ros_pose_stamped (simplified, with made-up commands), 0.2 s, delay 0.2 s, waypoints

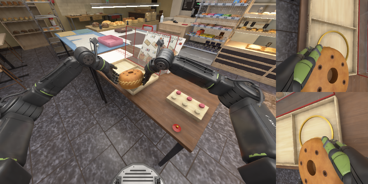R 580 24 180, 33 89 -31, 44 -44 -78, 30, tips 56 104 74, 27 144 97, 4 154 102, -18 145 97, -40 124 85. L 582 78 182, 22 -92 -31, -49 -38 79, 29, tips 55 -104 74, 27 -144 96, 4 -153 102, -18 -144 98, -40 -125 83. Base. Camera 106 1 479, 71 0 -70, 0 -100 0
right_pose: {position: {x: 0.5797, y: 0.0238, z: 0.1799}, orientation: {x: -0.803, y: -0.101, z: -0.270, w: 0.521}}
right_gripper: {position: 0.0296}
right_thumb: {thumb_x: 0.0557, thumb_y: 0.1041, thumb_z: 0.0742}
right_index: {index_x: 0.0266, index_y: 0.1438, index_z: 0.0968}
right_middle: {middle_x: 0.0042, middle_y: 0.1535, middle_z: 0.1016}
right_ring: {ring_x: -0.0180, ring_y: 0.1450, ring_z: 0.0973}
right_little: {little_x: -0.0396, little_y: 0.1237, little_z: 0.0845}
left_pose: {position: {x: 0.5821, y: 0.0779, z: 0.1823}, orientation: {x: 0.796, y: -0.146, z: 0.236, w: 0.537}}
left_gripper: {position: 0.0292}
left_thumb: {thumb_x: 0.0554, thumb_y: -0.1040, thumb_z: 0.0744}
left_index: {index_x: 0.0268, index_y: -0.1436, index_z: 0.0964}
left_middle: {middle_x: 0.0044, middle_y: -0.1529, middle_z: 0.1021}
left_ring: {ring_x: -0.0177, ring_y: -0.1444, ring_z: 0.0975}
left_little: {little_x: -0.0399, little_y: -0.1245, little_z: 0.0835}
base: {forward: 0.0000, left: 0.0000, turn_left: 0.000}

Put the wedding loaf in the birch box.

right_pose: {position: {x: 0.5777, y: 0.0303, z: 0.1842}, orientation: {x: -0.796, y: -0.104, z: -0.268, w: 0.533}}
right_gripper: {position: 0.0140}
right_thumb: {thumb_x: 0.0558, thumb_y: 0.1046, thumb_z: 0.0744}
right_index: {index_x: 0.0259, index_y: 0.1399, index_z: 0.1007}
right_middle: {middle_x: 0.0055, middle_y: 0.1397, middle_z: 0.1147}
right_ring: {ring_x: -0.0176, ring_y: 0.1454, ring_z: 0.0971}
right_little: {little_x: -0.0398, little_y: 0.1248, little_z: 0.0837}
left_pose: {position: {x: 0.5811, y: 0.0707, z: 0.1873}, orientation: {x: 0.784, y: -0.154, z: 0.238, w: 0.552}}
left_gripper: {position: 0.0260}
left_thumb: {thumb_x: 0.0552, thumb_y: -0.1037, thumb_z: 0.0753}
left_index: {index_x: 0.0268, index_y: -0.1439, index_z: 0.0965}
left_middle: {middle_x: 0.0044, middle_y: -0.1473, middle_z: 0.1084}
left_ring: {ring_x: -0.0136, ring_y: -0.1329, ring_z: 0.1082}
left_little: {little_x: -0.0399, little_y: -0.1248, little_z: 0.0836}
base: {forward: 0.0050, left: 0.0072, turn_left: -0.006}
